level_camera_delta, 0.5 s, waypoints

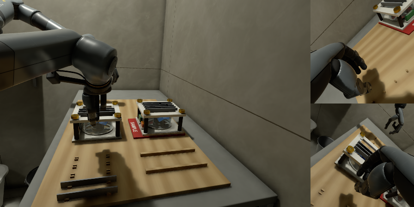R -171 221 497, -2 100 8, -31 -8 95, 13, tips 17 32 123, 25 61 124, 6 62 125, -13 41 66. L -241 201 955, 0 100 -1, -100 0 -8, 30, tips 17 -23 123, 26 -70 125, 6 -70 125, -13 -40 67. Base. Camera 1171, 2 31 95, 100 -7 0

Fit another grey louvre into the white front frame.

R529535376500503500499t500500500i500500500m500500500r500500500 L500500500500500500499t500500500i500500500m500500500r500500500 B500500500
